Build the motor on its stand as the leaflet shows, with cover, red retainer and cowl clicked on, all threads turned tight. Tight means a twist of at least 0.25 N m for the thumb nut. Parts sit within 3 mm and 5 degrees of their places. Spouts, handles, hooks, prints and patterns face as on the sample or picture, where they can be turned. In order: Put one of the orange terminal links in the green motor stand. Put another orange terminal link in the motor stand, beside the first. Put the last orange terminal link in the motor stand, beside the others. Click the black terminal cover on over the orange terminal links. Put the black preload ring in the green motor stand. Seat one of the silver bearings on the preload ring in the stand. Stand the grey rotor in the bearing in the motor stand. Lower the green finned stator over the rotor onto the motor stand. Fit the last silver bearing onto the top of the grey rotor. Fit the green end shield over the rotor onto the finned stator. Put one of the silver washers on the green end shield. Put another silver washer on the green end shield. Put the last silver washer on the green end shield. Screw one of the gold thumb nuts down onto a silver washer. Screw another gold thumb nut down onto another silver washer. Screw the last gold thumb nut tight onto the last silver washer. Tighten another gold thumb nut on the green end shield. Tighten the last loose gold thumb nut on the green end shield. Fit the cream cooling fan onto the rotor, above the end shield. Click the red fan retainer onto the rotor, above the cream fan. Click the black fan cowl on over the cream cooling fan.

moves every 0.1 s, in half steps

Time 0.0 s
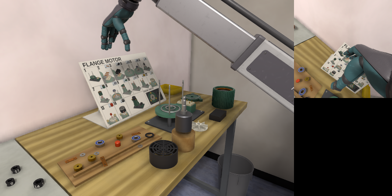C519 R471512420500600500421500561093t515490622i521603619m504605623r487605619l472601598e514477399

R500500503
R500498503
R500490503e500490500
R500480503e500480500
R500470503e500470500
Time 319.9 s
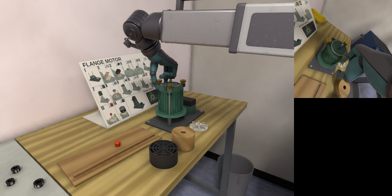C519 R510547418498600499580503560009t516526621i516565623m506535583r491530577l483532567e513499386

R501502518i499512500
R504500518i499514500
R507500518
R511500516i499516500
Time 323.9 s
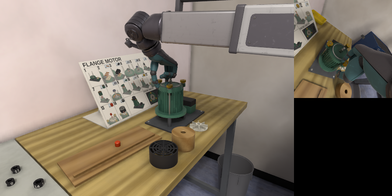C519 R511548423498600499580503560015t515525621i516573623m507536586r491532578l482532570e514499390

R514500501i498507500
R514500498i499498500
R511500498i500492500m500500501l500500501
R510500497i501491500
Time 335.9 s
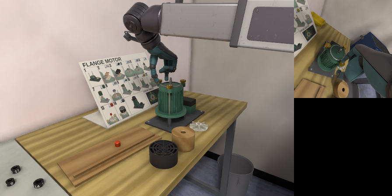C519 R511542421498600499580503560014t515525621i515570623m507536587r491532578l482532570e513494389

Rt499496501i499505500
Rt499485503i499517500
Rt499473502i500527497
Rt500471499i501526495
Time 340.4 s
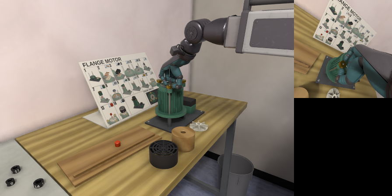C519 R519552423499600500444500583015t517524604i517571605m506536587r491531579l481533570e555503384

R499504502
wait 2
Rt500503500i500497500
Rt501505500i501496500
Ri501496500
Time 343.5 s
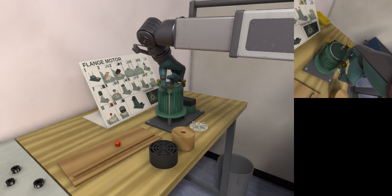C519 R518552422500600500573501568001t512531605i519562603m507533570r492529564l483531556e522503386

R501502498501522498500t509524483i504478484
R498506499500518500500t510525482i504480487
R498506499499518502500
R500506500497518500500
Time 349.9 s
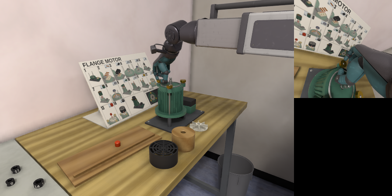C519 R511552446500600500463500593014t517525604i517570605m506536586r491532578l482532570e542503403

hold
Rt500503500i501495499
Rt500502500i500501500
Rt500502500
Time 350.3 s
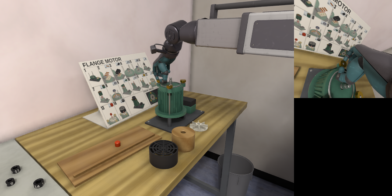C519 R511552446500600500463500593007t517530604i518569606m506536587r491532578l482532570e542503404

Rt500502500
Rt500503500
Rt500501500i500499500
R499500502t501507496i501490495m500499498r500499498l501500499
Rt502516491i503481489m500498496r500499496l501499496
Rt503520489i505479487m500498496l502499496
R499500502500518500500m500498496r500499496l502499496
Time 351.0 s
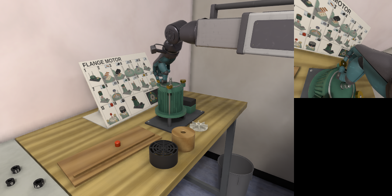C519 R511552446500600500463500593004t517532604i518566604m506535583r492531575l482532567e542503404

R500500500500550500500t503522487i505479487m500498496r500499496l502500496
R498502499500574500500t503523486m500499496r500499496l501499496
R496504499500582500500t504525483m500499496r500499496l501499496
R496504499501576498500m500499496r500499496l500499496
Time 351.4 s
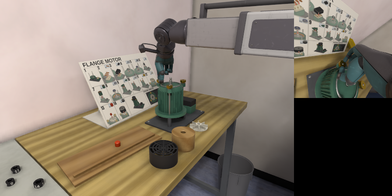C519 R511552446500600500507500600001t516532605i518563602m506533578r492529571l484530562e531503401

R497504500501564498500t505525482m500499496r500499496
R497504500498554499500i504481489m500499496r500499496l500500498
R499504502498552499500m500500496r500500496l500501498
R499504502498550499500
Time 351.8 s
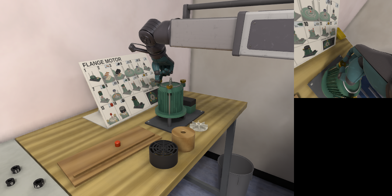C519 R510552445500600500547500588000t515533606i519563603m507532573r492528567l483530558e520503403

R499506502500550500500t507524481m500500497r500500497
R499506502500550500500
R499504502498552499500m500501498r500500497
R498504503498552499500
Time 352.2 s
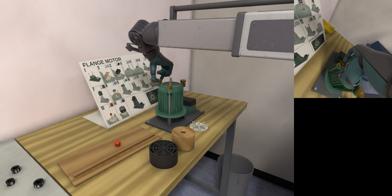C519 R510552445500600501574499567000t514533605i519563603m507532570r492528565l483531557e512503408

R498504503498550499500
R500504503497550500500
R500504503499552502500t508524481i503481490
R500504503500542500500
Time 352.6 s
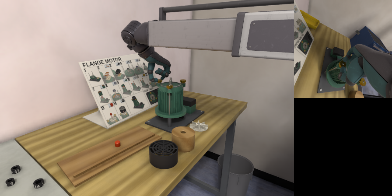C519 R510552445500600500593500537000t514533605i519563603m507533570r492528564l483531556e505503416

hold
Rt509524480i503482490
hold
hold
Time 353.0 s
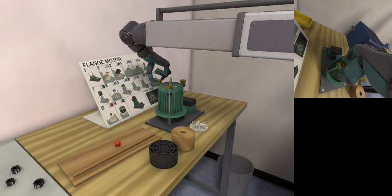C519 R510552445501600501596499529000t514533605i519563603m507533570r492528564l483531556e504503418

R500500503500500500500
hold
Rt509524479
hold
R500500503500500500500
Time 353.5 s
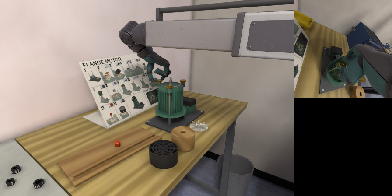C519 R510552445501600501595499530000t514533605i518564604m507533570r492528564l483531556e504503417

hold
hold
hold
R500504503499506502500t507519486i502487494
R503506502498508503500t502506497i500496499r500500499
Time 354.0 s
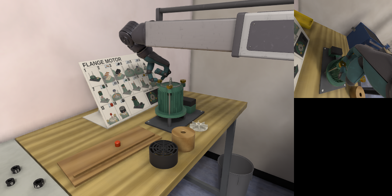C519 R510552445501600501595499530000t514533605i518564604m507533570r492528564l483531556e503503417

Rt500499500i500501500r500500501
Rr499500500
R500506503t501499500i500502501r500500499
Ri500503501r500500499
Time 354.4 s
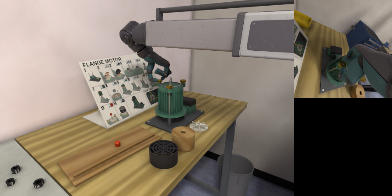C519 R510552445500600500596500528002t513532606i519564603m507533570r492528565l483531557e504503418

Rt501496501i499506502
Rt501491499i498510502m500501506r500500503l500500502
R503498502500494500500t502490499i498510502m500502509r500499505l500500509
R503488502500486500500t502496499i499504501m500502509r499502509l500500506
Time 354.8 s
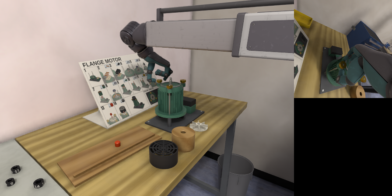C519 R510552446500600500595500530017t515523605i517574605m507534577r492528570l483531562e504503418

R503484502500484500500t502500499i500498500m500502508l499501509
R503486502500478500500t501502499m500502507r500501504
R503492502499448502500m500501506r500501503l500501506
R502498501499416502500r500501502l500501502
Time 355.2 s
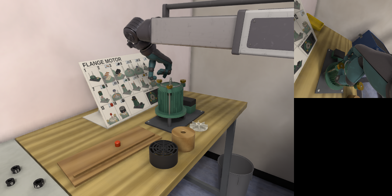C519 R511549446500600499583501556015t517524604i517572605m507536585r492530576l482532569e508501414

R502500501502400501500r500501502l500501502
R500500500502396501500
R500500500502396501500
R500500500502396501500
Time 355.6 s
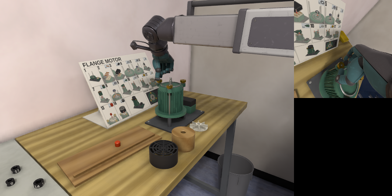C519 R511550446500600499522501598014t517524604i517571605m507536586r492531578l482532570e524501403

R502500501500396503500
R502498501500404503500
R500498503503440502500
R500500503503476502500
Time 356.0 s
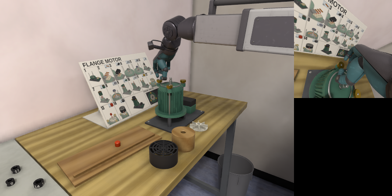C519 R511549446500600500468500595014t517524604i517571605m507536586r492531578l482532570e540501403

hold
R500500503499500502500
hold
hold
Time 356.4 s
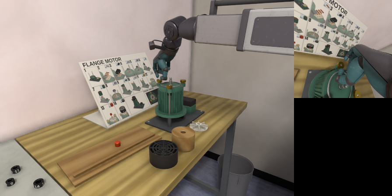C519 R511549446500600500467500594014t517524604i517571605m507536586r492531578l482532570e541501403

R500508500
R500516500
R500518500498500499500
R499514502
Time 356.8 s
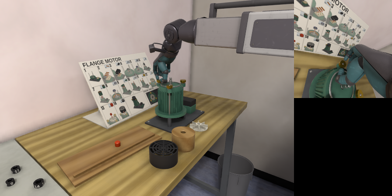C519 R511552446500600500467500594014t517524604i517571605m507536586r492531578l482532570e541503403

hold
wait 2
Rt501503500i501497500
Rt501505500i501495500
hold
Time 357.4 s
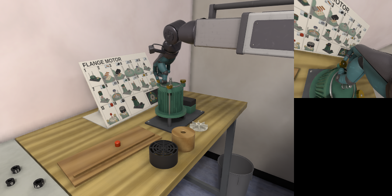C519 R511552446500600499467501594011t517527604i518569605m507536586r492531578l482532570e541503403

Ri500495499
Rt500502500i500499500
hold
Rt500502500
Rt500502499i500495498
Rt501511494i502485492m500499497r500499497l501499498
Rt503520489i505478485m500498496r500499496l502499496
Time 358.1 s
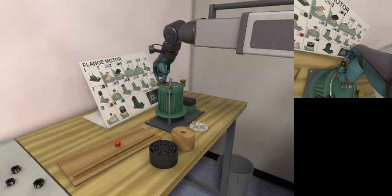C519 R511553446500600499467501594004t517531603i518565605m507535584r492531577l482532569e541503403

R500500500500514500500t503522487i505477483m500498496r500499496
R500500500500536500500t503524487i505477484m500498496r500499496l502500496
R500500500500554500500m500498496r500499496l501499496
R500502500501560498500t504524486m500499496r500499496l501499496
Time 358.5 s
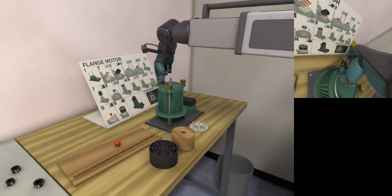C519 R510552446500600499494501600002t514532604i519565604m507532579r492529572l483531563e536503402

R500502500501558498500m500499496r500499496l501499496
R502502501503552500500t508524485m500499496r500499496l501500497
R500502500503542500500m500499496r500499496l500500497
R498504499501528498500t509524484i504479486m500500496r500499496
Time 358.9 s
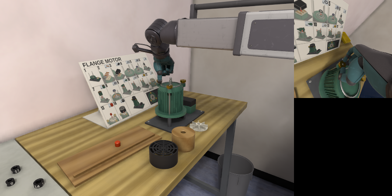C519 R511552446500600500528500596000t512532605i520562603m507531574r492528568l484530559e526503402

R498506499498520499500
R498506499500516500500t510525482i503480488m500500497r500500497l500501499
R498506499500516500500
R498506499500516500500
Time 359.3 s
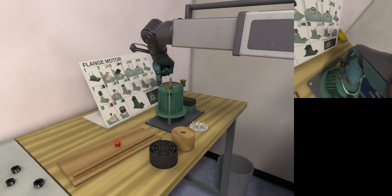C519 R511552446500600500539500592000t512532605i520562603m507532571r492528565l483531557e523503402

R497506500498516499500m500501499r500501498
R499506502498516499500
R499508502499518502500t511524481
R497508500499518502500
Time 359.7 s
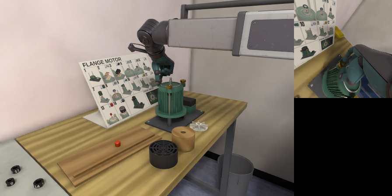C519 R511552445500600500547500588000t511533606i520562603m507532570r493529564l483531557e520503403

R497508500498516499500
R497508500498516499500t512524480i503480488r499500498l501500500
R499508502497524500500
R499508502499536502500
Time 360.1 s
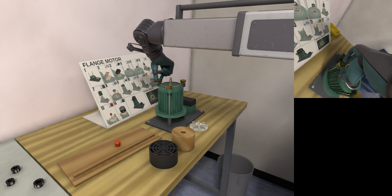C519 R511552445500600500561500579000t512533606i519562603m507533570r492528564l483531556e517503405

R496508502500544500500t512525479i504481489
R495508504498548499500i504482490
R494508505497542500500
R495508506497530500500t512525478i504483492
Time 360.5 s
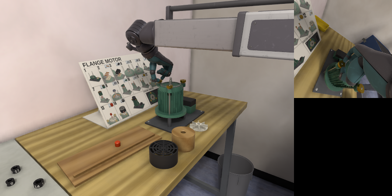C519 R511551445500600500582500558000t512533606i519562603m507533570r492528564l483531556e510503410

R495508506497520500500
R495508506500518500500
R500502503500496500500
hold
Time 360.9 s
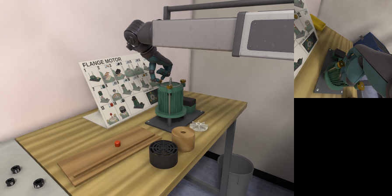C519 R511551444501600501583499555000t513533607i519561603m507533570r492528564l483531556e508503411

hold
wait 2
R500502503500500500500t511525476
hold
hold
